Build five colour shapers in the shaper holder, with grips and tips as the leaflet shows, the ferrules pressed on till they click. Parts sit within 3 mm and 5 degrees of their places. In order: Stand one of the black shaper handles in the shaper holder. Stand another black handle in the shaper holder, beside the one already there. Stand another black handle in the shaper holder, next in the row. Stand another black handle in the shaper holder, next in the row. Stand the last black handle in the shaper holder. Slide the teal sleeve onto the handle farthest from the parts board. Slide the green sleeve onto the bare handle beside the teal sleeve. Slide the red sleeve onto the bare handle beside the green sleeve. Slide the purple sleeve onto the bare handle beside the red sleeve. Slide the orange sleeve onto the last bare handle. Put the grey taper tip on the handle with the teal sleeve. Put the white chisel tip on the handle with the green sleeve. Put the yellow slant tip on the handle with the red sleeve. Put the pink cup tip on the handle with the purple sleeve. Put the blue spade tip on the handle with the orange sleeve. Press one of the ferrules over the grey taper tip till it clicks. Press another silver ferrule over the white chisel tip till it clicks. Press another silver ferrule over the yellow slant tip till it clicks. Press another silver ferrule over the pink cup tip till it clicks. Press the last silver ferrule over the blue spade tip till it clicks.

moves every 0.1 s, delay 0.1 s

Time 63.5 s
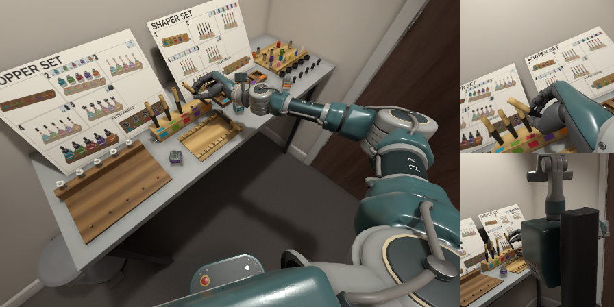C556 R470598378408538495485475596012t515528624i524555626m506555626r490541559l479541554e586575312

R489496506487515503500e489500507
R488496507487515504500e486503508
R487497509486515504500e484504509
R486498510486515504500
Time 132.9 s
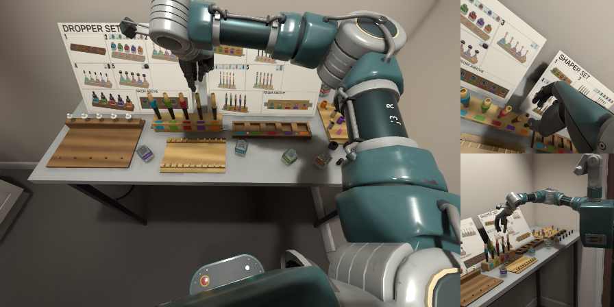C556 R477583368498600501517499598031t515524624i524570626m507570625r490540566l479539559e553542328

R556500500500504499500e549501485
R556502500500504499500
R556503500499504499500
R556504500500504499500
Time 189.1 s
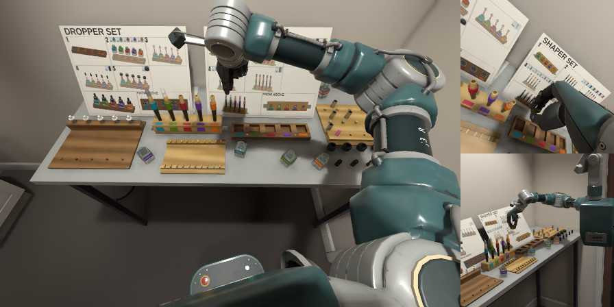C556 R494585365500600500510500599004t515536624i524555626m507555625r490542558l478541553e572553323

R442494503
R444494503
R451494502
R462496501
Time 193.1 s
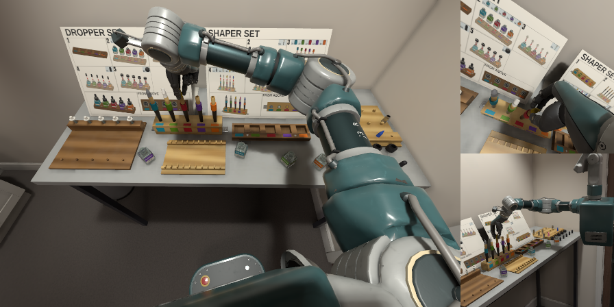C556 R461592367487599493510508599009t515534624i524558626m506559625r490542559l478541554e545559329

R499495499l500500503
R499483499r500500502e498487501
R501473499e499483501
R504471498500501499500r500500502l500500501
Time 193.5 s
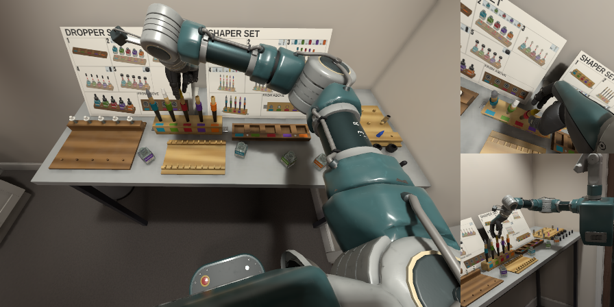C556 R460590367487599493510508599022t515528624i524566626m506566625r490542561l478541557e545557329

R511477497500502499500r499500502
R521482497501503498500l500500501
R534487496501503498500r500499502
R546491494501504498500l501499501
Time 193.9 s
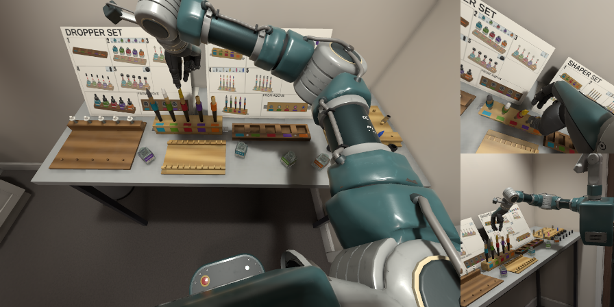C556 R465580367488599494513508599023t515528624i524566626m506566625r490542564l478541558e548552330

R554496493500504498500
R557500493500503498500r500499501e550502487
R557502493500503498500l500499501e551501483
R557504493501503498500
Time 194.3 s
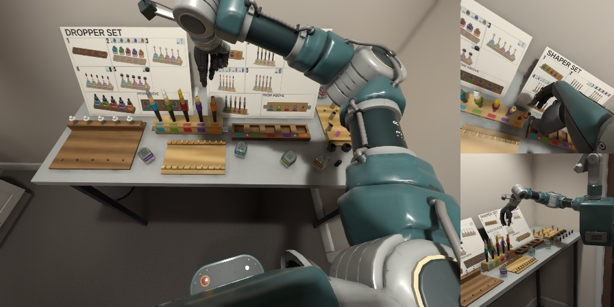C556 R486578365490599495518506598023t515528624i524566626m506566625r490541565l479540559e564553326

R557506493500503498500
R556508494500503498500
R556509494500503498500
R556510494501503498500
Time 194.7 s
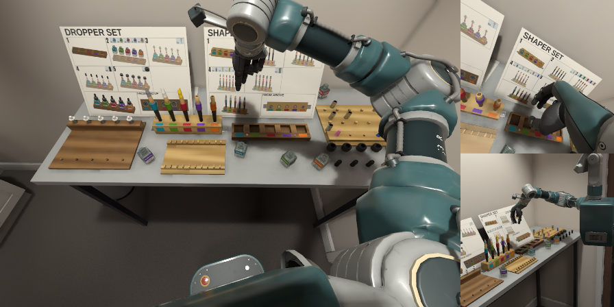C556 R509580363492600497522505597023t515528624i524566626m506566625r490540566l478539560e584554317

R556511493500502498500e544502462
R556513493500502498500e541499459
R555514493500503498500e538497457
R555516494501503498500
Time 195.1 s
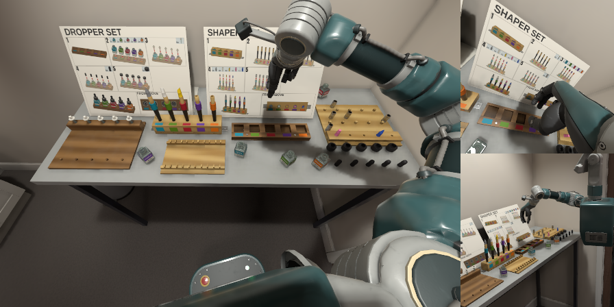C556 R532585361494600497525504597023t515528624i524566626m506566625r490540566l478539560e601555302

R554517494501503498500
R554519494
R553520493501502498500
R553523493501503498500
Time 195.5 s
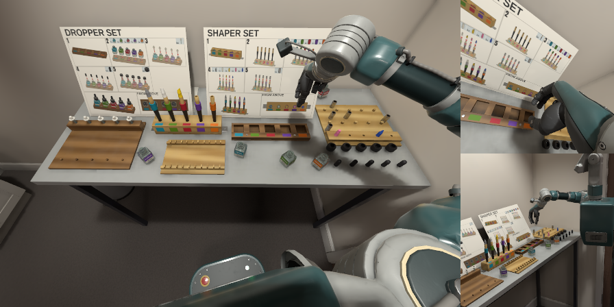C556 R554592359496600498529503596023t515528624i524566626m506566625r490540566l478539560e614554284

R551525494
R550527495500502499500
R549528494500502498500
R546529494501503498500
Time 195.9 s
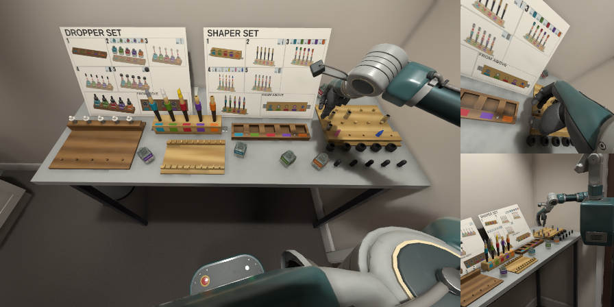C556 R575603357498600499532502595023t515528624i524566626m506566625r490540566l478539560e620552268

R540529495
R530524496
R519516497
R509507498501501499500
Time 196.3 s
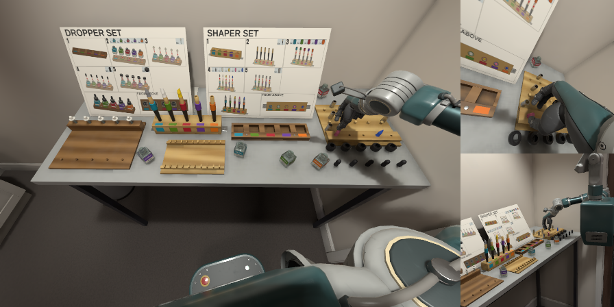C556 R592614356499600499534501594023t515528624i524566626m506566625r490540566l478539560e622549260

hold
hold
hold
hold
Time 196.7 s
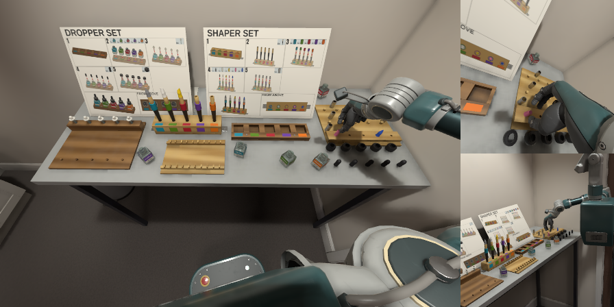C556 R594616356500600500535500594023t515528624i524566626m506566625r490540566l478539560e622548259

R499507499t500503500i499496499m500496500
R499515499m500498499
R500519498t500501500m500498500
R500517499500500500500t500501500m500499500
R500514498t500505499i500498500m500497500r500500498l501500498
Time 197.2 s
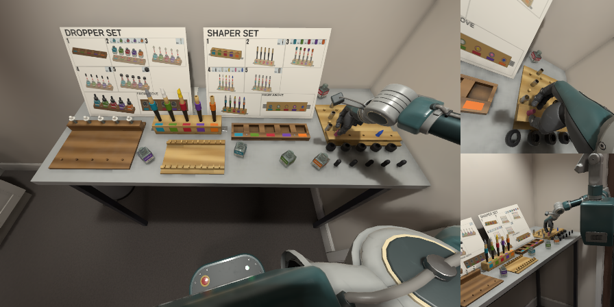C556 R594621356499600500535500594017t515530624i523562625m506563625r490540566l478539560e622549260

R499510499t499500500i500501500m501500500r500500501l501500500
R499505499t500504499i500499500m500498499r500500499l500500499
Rt500499500i500501500m500501500r500500501l500500501
Rt500499501
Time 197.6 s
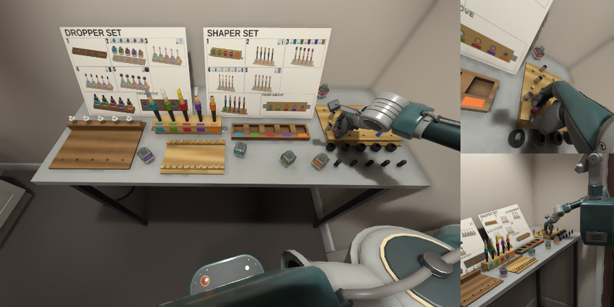C556 R594626355500600500535501594014t515532624i523562625m507562625r490540566l479539559e621549262

Rt500500501i500499501m500499501
Rt500503501i500497501m500496501
Rt500505500i500495500m500495500
Rt500506500i500493500m500494500
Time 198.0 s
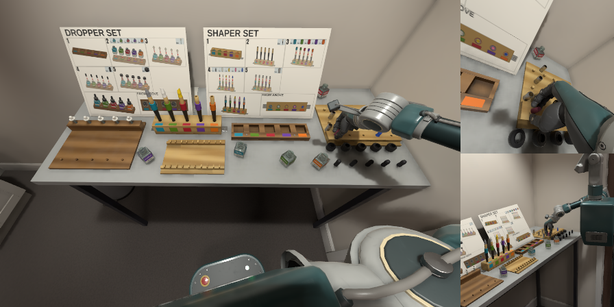C556 R594626355500600500535500594011t515534625i523560626m506559626r490540566l479539559e621549262

Rt500506500i500494500m500494500
Rt500501499i500498499m500499499
Rt500506498i499497498m500498498r500500499l500500499
Rt501509497i499497498m500497498r500500497l501500497
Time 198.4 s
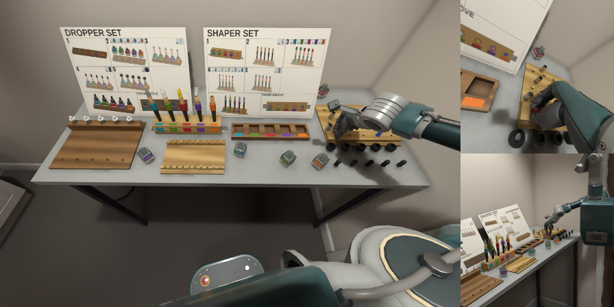C556 R594626355500600500535501594005t515536625i524556626m506556626r490540566l479539559e621549262

R499498499
R499490499r500500497l501501497
R497480499t500507498i499496499r500500497
R489473500500499501500i499495499r500500497l500500498
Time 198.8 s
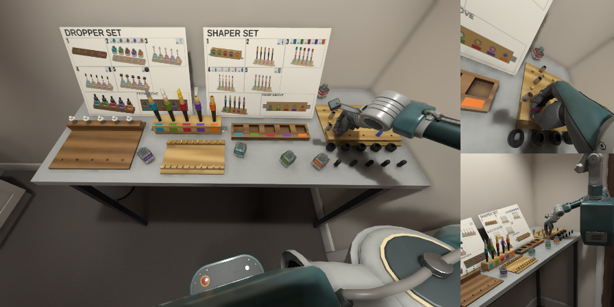C556 R594624355500600499535501594004t515537624i524557625m507557625r490540562l479540556e621549261

R480471502499498502500r500500497l500500498
R467469504498498503500
R456469505498498503500
R449471506499498503500m499496498r500501499l500501499
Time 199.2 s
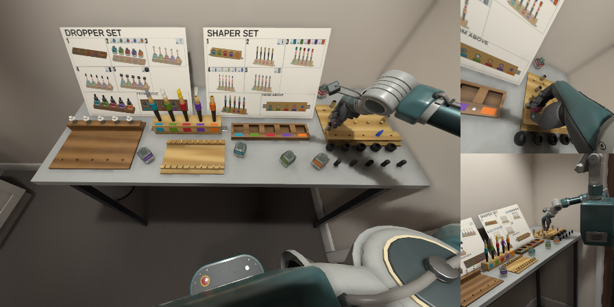C556 R585612357497600498533503594004t515537625i524556626m507556625r490540559l479540554e621549262

R447474506499498503500
R446476507
R445478507499499502500r500501499l500501499e486510540
R444479507499498501500e481506543
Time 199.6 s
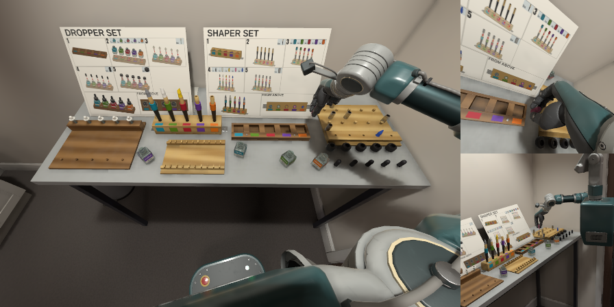C556 R564602359494600497531505595004t515537625i524556626m506556625r490541559l478541553e618554274

R444481506499498501500
R443483506
R443484506500498500500
R442484506
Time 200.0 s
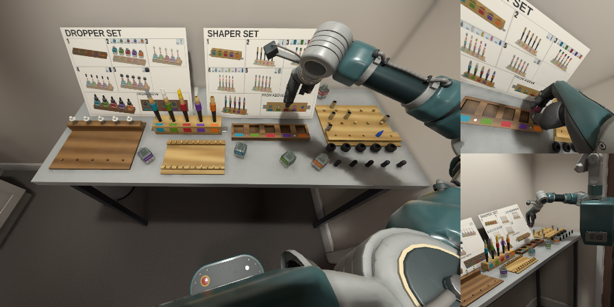C556 R541595362492600495529507595004t515537625i524556626m506556625r490541558l478542552e609557293

R442485505501498499500e461499542
R441487505501498499500e458498540
R442488505501498498500e455496537
R442489504501498498500e452497534
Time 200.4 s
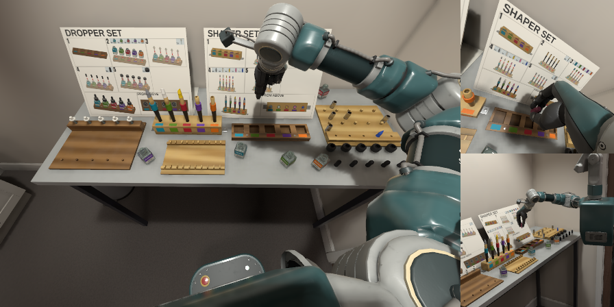C556 R518589365494600496526505596004t515537625i524556626m506556625r490541558l478542552e593557310

R441488504502498498500e450494530
R441490503502498498500e446493527
R441490502502498498500
R443492501502498498500
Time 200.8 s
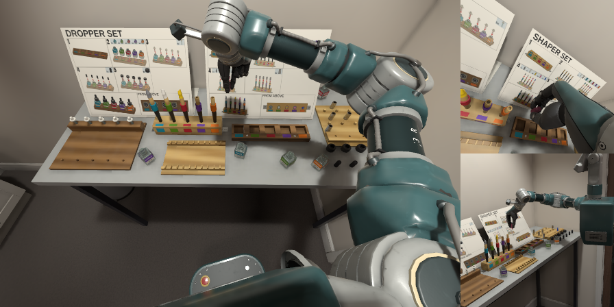C556 R495585367497600498524503597004t515537625i524556626m506556625r490541558l478542552e572555323

R446491500
R456494498501499499500
R468496498
R484497498
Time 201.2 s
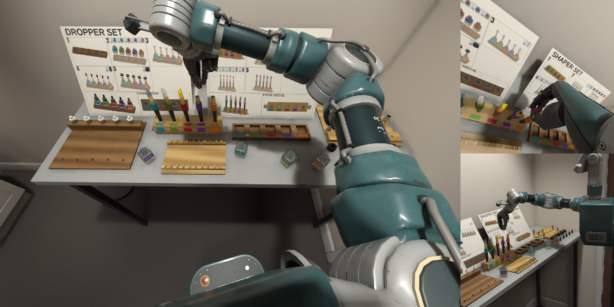C556 R476582367500600499522501598004t515537625i524556626m506556625r490541558l478542552e553552329

hold
R500499499
hold
hold
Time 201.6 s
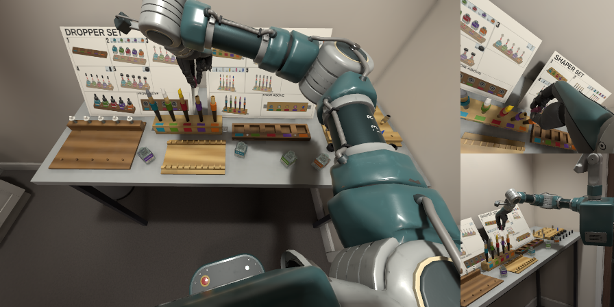C556 R473581367499600500522500598004t515537625i524556626m506556625r490541558l478542552e548552329

R498509498501500500500
R499517498502500500500e502505500
R499520499502500500500
R500515499
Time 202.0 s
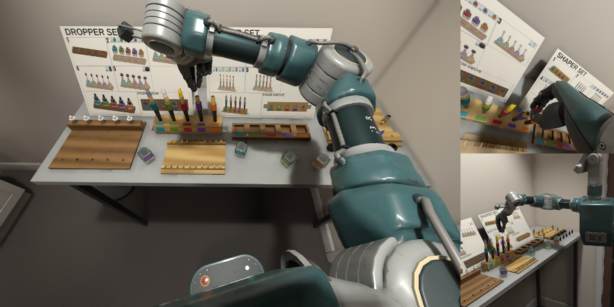C556 R473586367500600501522499598004t515537625i524556626m506556625r490541558l478542552e549553329

R499512498
R499510498
R499506499
R499502499
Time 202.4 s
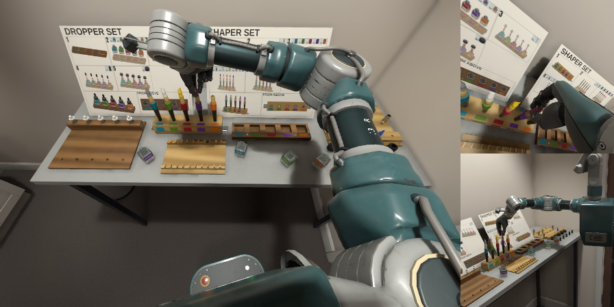C556 R473590367499600502522498598004t515537625i524556626m506556625r490541558l478542552e550555329

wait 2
R499501499
R499502499t501505498i499496498m500498499r500501500
Rt500502500i500499500m500499500
Rt500499500i500501500m500501500r500499500
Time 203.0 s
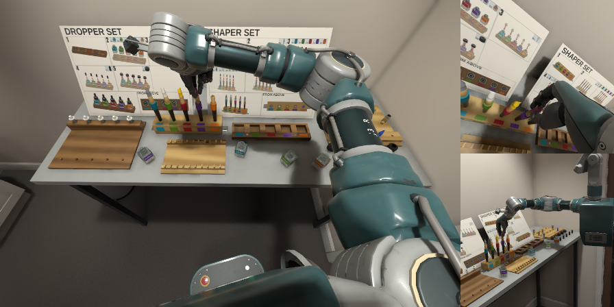C556 R473591367499600502522498598004t515537624i523556626m506556625r490542558l478542552e550556329

Rt500499500i500502500m500502500r500499500
Rt500498500i500502500m500502500
Rt500498500i500503500m500503500
Rt500495500i500506500m500505500r500500501l500499501
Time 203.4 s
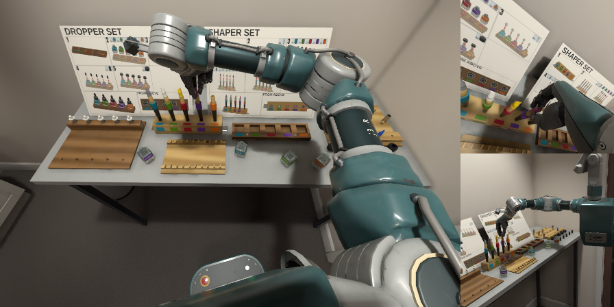C556 R473591367499600502522498598008t515535625i524558626m506558625r491541558l478541552e550556329

Rt500493500i500508500m500507500r500498503l501498503
R500498498i500506500r500499506l500499502
R500487498l501498503
R500475499l501498503
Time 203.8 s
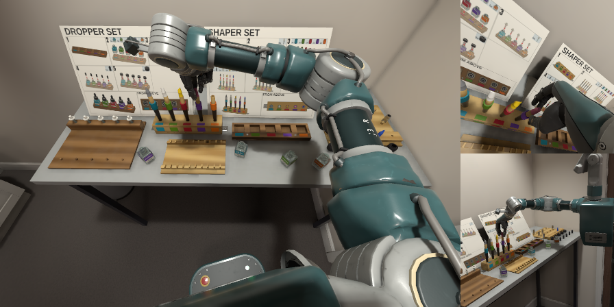C556 R473591367499600502522498598021t515529625i524566626m506565625r491540561l479540554e550556329

R502470499r500500502
R507475498500499499500i500499500l500500502
R519481497m501500500r499500502
R531485496500498500500
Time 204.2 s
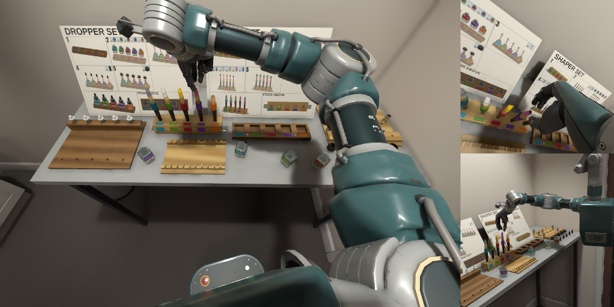C556 R474581367500600502521498598023t515528625i524566626m506566625r491540565l479538557e550551329

R545490495500498500500l500501501e544496490
R553493495
R557497494500499500500l500501501
R557500494499498500500l500500501
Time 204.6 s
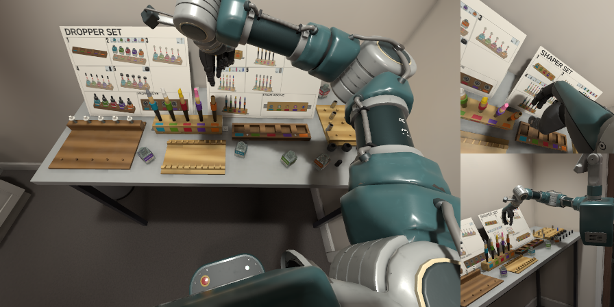C556 R491577366500600502519498598023t515528625i524565626m507566625r490540566l479539559e566550325

R557502494
R558503495
R557504494500499499500e551502464
R557505494e548500460
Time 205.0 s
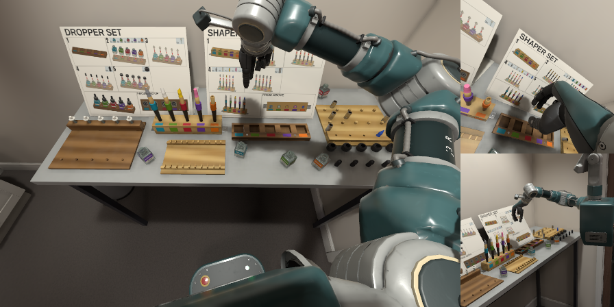C556 R514578364499600501517499598023t515528625i524565626m507566625r490540566l478539560e587553315

R557506494500499500500
R557508494500499500500
R557508495500499500500
R557508495500499499500
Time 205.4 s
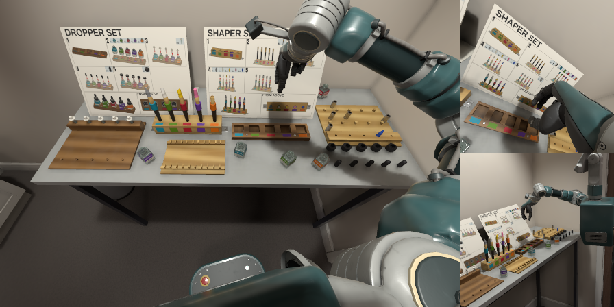C556 R538581362499600501516499599023t515528625i524565626m507566625r490540566l478539560e605553298

R557510494
R557511494500499500500
R556513494500499500500
R556513494500499500500
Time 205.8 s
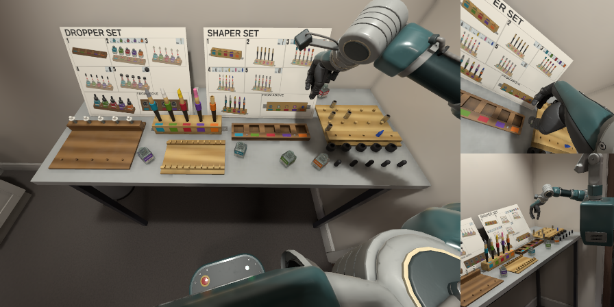C556 R561585361500600501514499599023t515528625i524565626m507566625r490540566l478539560e616553279

R555515494500499500500
R555516495500499500500
R555518495500499499500
R555519495e505496471
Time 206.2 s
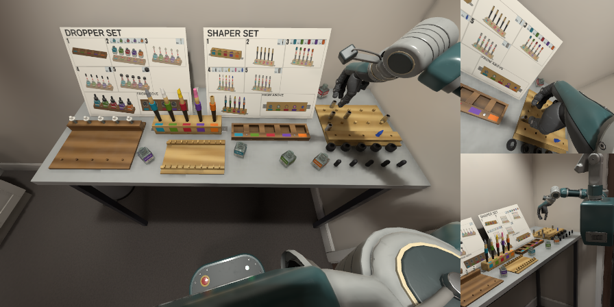C556 R583592359499600500513500599023t515528625i524565626m507566625r490540566l478539560e621550262

R554521494500499500500e503498476
R553521494
R552524494
R550526495500499499500
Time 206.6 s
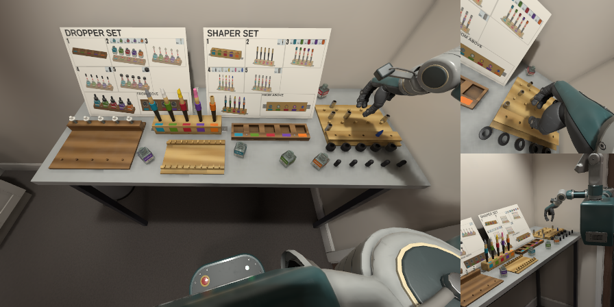C556 R605600357499600500511500599023t515528625i524565626m507566625r490540566l478539560e622548252

R548528495
R544527495
R535523496
R524516497
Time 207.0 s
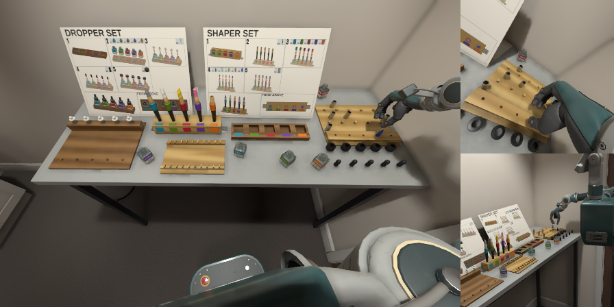C556 R625611356500600499510501599023t515528625i524565626m507566625r490540566l478539560e622547250

R512508498
hold
hold
hold
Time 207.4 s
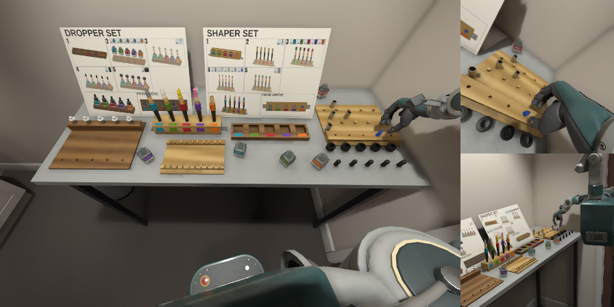C556 R632616355500600500510500599023t515528625i524565626m507566625r490540566l478539560e622547251

hold
hold
R498499500
hold
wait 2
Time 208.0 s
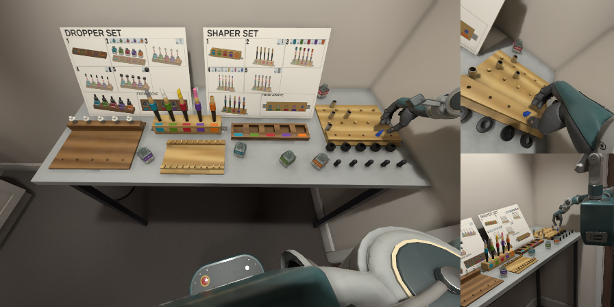C556 R632616355500600500510500599023t515528625i524565626m507566625r490540566l478539560e622548251

R498507499t501503499i500498499m500499499
R498515499t501507498i500496499m499497499r500500498l501500499
R498520499t500503500i500497500m500498500r501500500l501500500
R499518499t500501500i500499500m500500501
R499514499t500504499i500498499m500498499r500501498l500501498
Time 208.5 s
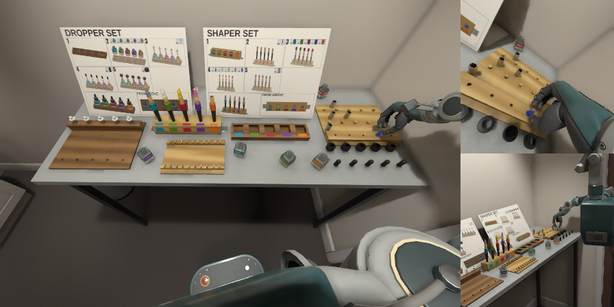C556 R632621355500600500510500599015t515532624i524562625m506564625r490540566l479539559e622548253

R499509499t500500499i500499500m500499500r499500500l499500500
R499505499500499500500t500503499i500498499m500498499r500500499l500500499
Rt500503500i500498500m500498500r500500497l500500498
Rr500500497l501501497
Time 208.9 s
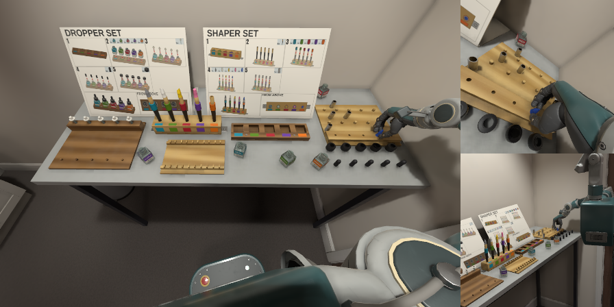C556 R632626355500600500510500600013t515534623i524561625m506562625r490540565l478539559e622548254

Rt500497501i500501501m500500501r500500502l500500502
Rt500500501i500497501m500497501
Rt500501501m500496500
Rt500503501i500495500m500495500
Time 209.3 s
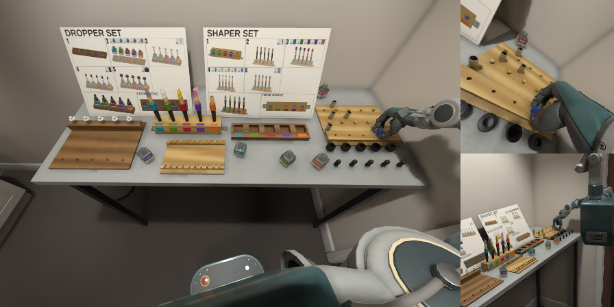C556 R632626355500600500509500600011t515534624i524560625m506561625r490540565l478539559e622548254

Rt500504500i500494500m500495500
Rt500499500i500498500m500495500
Rt500504499i499498499m500499499
Rt501509497i499497498m500499498r500500498l501500498
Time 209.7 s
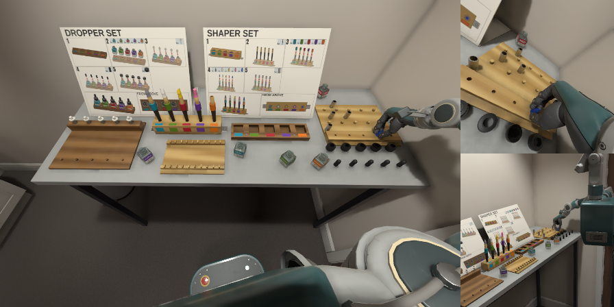C556 R632626356500600500509500600005t515535625i524555626m506555626r490540566l478539560e622548254

R499498498t501508498i499498499m500500499r500500497
R498489499m500498499r500500497l501500497
R496480499t500505499i499496499r500500497
R488473500r500500497l500500498e501502493
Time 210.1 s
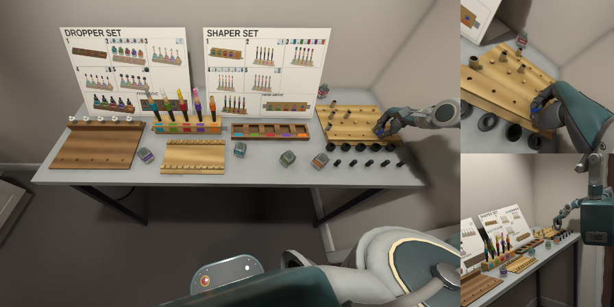C556 R632625355500600499509501600004t515537624i524556626m507557625r490540563l479539557e622548253

R479472500
R466470502t501506498r500501498l500501498
R456471503
R448472504t501507498m499497499
